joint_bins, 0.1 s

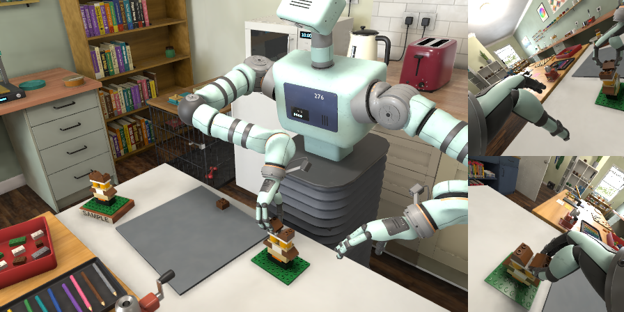R joints 94 22 -85 109 69 -96 150, 437 115 127, 1 30 -95, 100 -3 0, 27, tips 13 18 104, 17 57 105, 3 58 105. L joints 5 74 13 109 125 -62 -2, 465 357 200, 10 -39 -91, -82 48 -30, 81, tips 13 10 103, 18 -89 104, 3 -90 105. Torso joints 194. Base. Camera 1036 581 739, -62 -62 -48, -69 72 -5

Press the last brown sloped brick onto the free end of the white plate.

128 128 128 128 128 128 128 40 128 128 128 128 128 128 128 128 128 128 128 128 128 128 128 128 255 128 128 128 128 128 128 128 128 128 128 128 128 128
